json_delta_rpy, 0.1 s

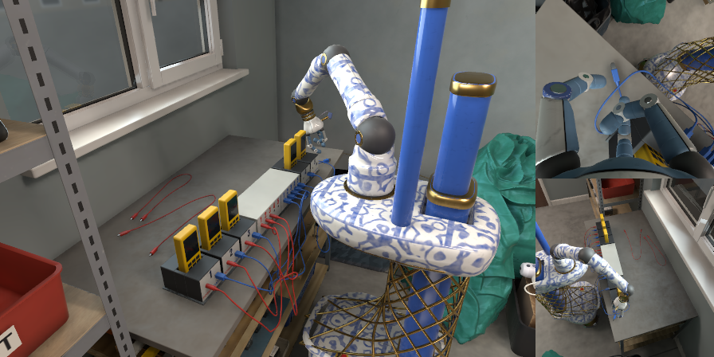R 361 -415 836, -39 -11 -91, -27 96 0, 36, tips 0 -37 142, -18 -10 95, -17 9 147. Base. Camera -142 1044 1501, 42 -78 -47, -89 -46 -4

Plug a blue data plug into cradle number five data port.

{"arm": {"position": {"x": 3.0, "y": -1.7, "z": -3.4}, "rotation": {"roll": 1.2, "pitch": 0.2, "yaw": 4.2}}}
